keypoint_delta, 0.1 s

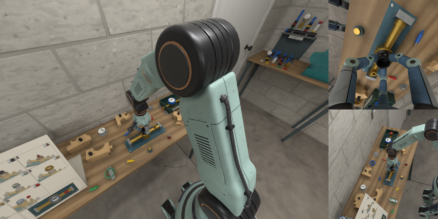R -115 574 385, -1 100 0, -53 0 85, 30, tips 0 -22 146, 20 12 146, -21 12 146. Base. Camera 655, 0 73 69, 100 0 0

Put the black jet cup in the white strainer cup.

R500505500492500512508500488t500508497i490494496m510494496 B500500500
